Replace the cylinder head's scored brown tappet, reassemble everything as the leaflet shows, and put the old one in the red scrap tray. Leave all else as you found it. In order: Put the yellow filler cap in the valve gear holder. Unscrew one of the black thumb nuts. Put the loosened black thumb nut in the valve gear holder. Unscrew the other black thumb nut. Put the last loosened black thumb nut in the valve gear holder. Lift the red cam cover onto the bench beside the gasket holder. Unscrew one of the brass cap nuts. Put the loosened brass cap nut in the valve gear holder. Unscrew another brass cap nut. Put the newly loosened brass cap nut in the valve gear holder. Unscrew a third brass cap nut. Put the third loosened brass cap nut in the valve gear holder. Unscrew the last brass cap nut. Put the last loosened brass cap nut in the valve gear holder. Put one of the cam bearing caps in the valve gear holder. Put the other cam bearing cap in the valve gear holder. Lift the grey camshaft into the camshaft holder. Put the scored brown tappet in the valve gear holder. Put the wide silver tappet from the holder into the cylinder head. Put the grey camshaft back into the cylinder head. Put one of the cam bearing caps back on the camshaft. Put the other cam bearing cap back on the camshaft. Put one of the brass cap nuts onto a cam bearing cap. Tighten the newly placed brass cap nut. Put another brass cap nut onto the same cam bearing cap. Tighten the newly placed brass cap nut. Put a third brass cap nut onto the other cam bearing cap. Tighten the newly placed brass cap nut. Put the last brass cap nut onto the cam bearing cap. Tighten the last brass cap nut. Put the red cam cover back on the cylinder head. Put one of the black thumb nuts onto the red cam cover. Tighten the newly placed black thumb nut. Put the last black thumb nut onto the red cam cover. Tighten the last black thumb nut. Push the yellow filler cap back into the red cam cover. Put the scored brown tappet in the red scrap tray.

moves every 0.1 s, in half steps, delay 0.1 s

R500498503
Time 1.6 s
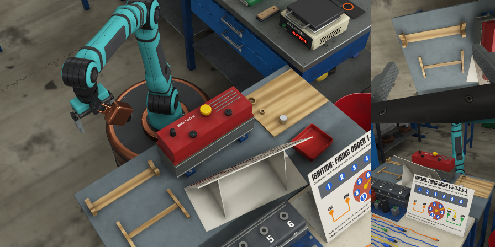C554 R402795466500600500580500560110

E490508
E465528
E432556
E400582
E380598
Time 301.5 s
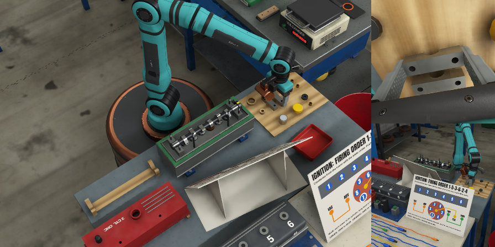C554 R565882548500600500556500417079

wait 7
R497498501500500500514
R497498501500500500512
hold
hold
hold
hold
R499480502
R498460499
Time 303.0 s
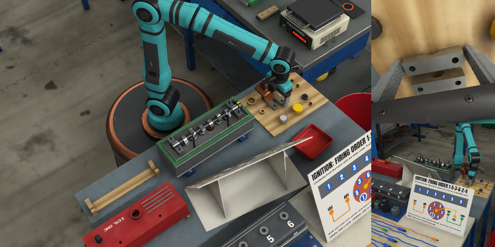C554 R565882548500600500556500417091

R487430494
R474410485
R455400474
R441400462
R426408452
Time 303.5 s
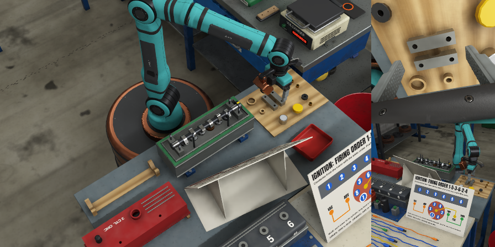C554 R561868546500600500556500417091

R419414448
R413422446
R410428444500500500460
R407434441500500500460
R403438439499500502460
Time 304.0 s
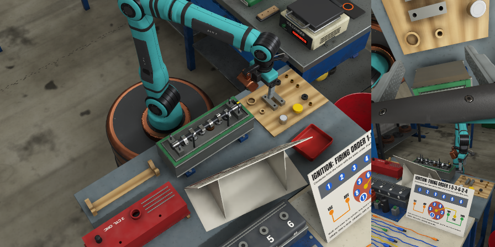C554 R544849534500600500556500417079

R402442438499500502477
R400446437
R401452435
R400458434
R396466432
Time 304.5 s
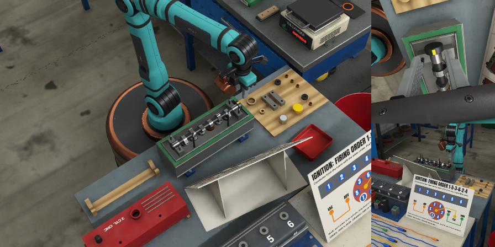C554 R522836520501600501556500417034

R394474432
R394488432
R397504435
R410528444
R429550454
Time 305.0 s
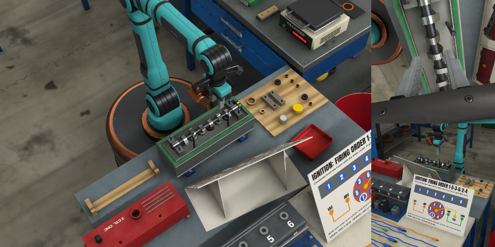C554 R498832504501600501556500417034

R454560471
R476556486
R491536496
hold
hold
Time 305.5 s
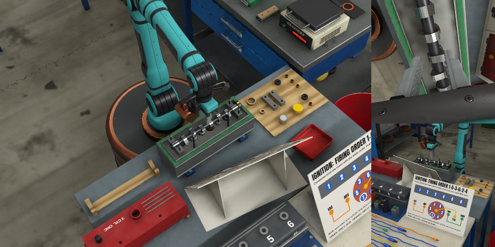C554 R488843498500600500556500417034

hold
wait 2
R501498503
hold
R501498503
hold
